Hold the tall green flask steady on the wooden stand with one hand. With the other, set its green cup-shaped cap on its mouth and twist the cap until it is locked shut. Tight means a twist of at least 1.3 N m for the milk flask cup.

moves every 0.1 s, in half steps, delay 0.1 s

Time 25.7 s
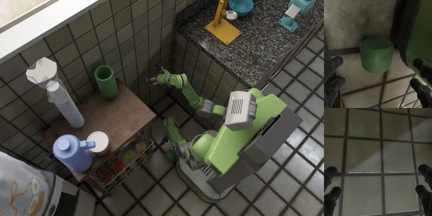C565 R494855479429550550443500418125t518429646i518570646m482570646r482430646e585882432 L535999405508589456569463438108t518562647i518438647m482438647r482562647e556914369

hold
hold
hold
L490510488504500505500
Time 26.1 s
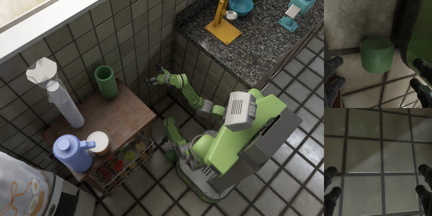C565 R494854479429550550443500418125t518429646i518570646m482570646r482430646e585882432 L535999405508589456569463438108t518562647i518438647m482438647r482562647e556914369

L480520474509500510500
L473532462512500513500
L470536461512500513500
L476546465510500512500
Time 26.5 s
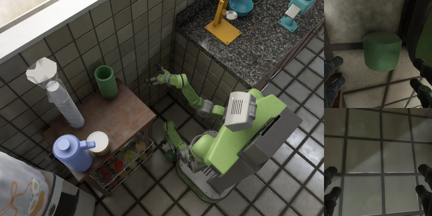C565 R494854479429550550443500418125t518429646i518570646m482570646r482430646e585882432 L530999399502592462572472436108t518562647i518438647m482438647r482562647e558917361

L485550475509500510500
L492542488
L499528496
L499518502
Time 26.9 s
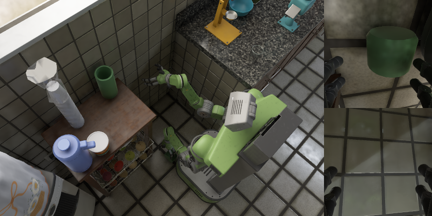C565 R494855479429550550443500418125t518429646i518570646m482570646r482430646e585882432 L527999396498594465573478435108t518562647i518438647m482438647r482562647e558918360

L495510504
L486502510
L480498518
L474494526
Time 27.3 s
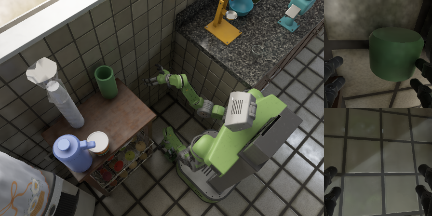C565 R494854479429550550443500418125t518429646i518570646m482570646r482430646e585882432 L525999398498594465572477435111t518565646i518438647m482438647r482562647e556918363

L470494527t501496501
L466496528t501495501
L467498530
L468500528t501495501
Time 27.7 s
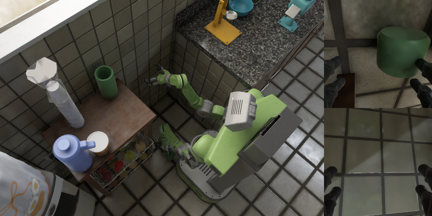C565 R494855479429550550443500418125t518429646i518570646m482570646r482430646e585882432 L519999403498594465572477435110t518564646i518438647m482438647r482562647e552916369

L470502527t500495501
L475504522t500494501
L480504518
L488504510t501492502
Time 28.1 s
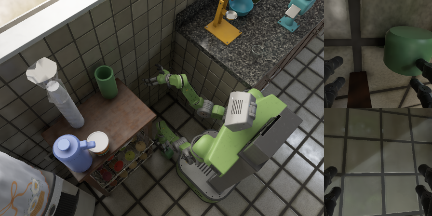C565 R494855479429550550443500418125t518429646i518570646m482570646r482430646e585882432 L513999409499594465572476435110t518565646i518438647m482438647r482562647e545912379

L495502504
L499492498t501493502
L503480497t501494501
L523474493t500498500
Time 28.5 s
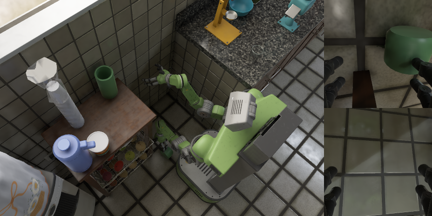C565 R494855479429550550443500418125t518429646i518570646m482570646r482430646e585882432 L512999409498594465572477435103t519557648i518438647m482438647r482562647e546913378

L543476490504500505500t500503499
L560486483504500505500t499505499
L565496481504500505500
L563502482503500503500
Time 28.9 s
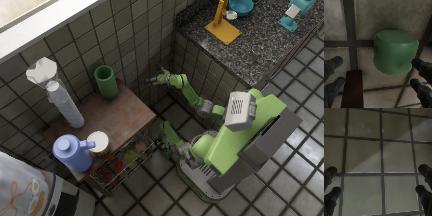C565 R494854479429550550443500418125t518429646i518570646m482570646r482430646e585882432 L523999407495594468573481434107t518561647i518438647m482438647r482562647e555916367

L553502483t500501500
L531500491501500502500
L512500497
hold
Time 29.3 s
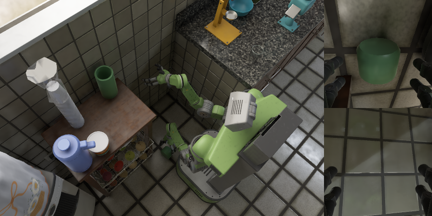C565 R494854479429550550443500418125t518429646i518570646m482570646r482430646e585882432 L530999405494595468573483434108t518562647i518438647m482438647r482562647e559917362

hold
hold
hold
L500500500
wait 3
L499516496501502504500
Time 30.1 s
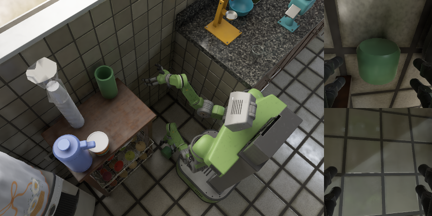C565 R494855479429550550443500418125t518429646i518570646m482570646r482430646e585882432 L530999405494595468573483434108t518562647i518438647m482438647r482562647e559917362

L499532490500502506500
L499548484498504507500
L497554482498504507500
L496558480500504506500
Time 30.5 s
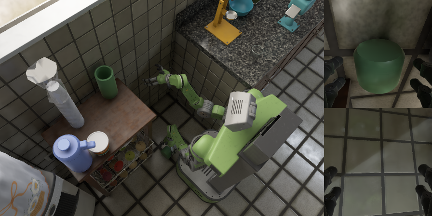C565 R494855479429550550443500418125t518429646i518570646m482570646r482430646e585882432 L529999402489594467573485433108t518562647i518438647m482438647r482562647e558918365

L495554483
L496542485
L497530488
L498516494
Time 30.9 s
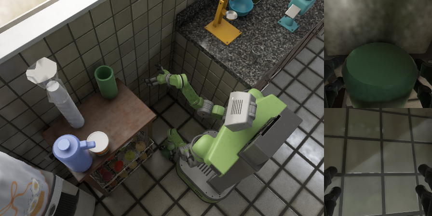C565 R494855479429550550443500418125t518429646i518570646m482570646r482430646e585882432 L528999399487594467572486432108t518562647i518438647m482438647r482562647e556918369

hold
hold
hold
Lt500495500i500505500m500505500r500495500
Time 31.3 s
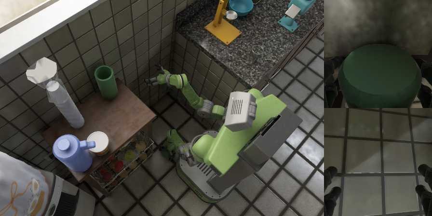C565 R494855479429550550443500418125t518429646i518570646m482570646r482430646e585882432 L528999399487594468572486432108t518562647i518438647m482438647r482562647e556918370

hold
Lm500505500
Lt500498500i500505500m500505500r500495500
Li500505500m500505500r500495500
Lt500498500i500505500m500505500r500495500
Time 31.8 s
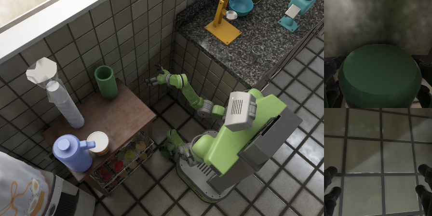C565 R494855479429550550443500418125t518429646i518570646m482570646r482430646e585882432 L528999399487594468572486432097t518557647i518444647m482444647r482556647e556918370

Lt500497500i500505500m500505500r500495500
Lt500497500i500505500m500505500r500495500
Lt500496500i500505500m500501500r500499500
Lt500496500i500505500m500500501r500501500
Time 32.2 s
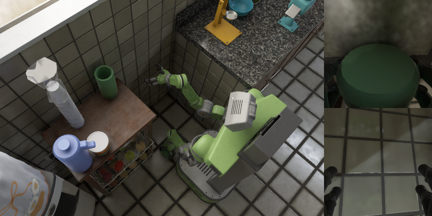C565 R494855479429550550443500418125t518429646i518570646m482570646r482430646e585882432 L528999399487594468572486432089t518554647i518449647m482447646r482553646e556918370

Lt500496500i500501500m500499500
Lt500497500r500499500
Lt500490500i500518499m500518500r500481500
Lt500478498i500537494m500537496r500463496
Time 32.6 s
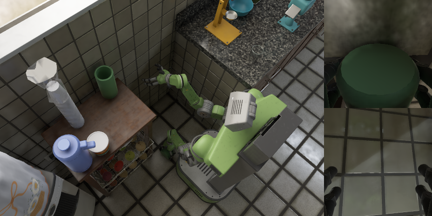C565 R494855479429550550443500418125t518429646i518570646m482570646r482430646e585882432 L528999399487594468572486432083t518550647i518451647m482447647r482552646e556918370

Lt500467495i500551486m500551489r500450489
Li500548487
Li500548487
Lt500471496
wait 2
L499490498
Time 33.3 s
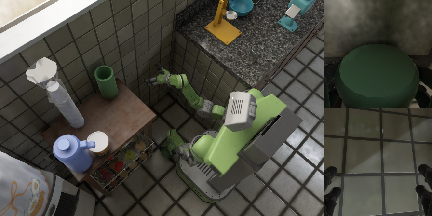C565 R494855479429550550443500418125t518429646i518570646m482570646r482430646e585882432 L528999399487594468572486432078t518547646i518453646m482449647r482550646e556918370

L499476498
L501456502
L501434504
L505418509
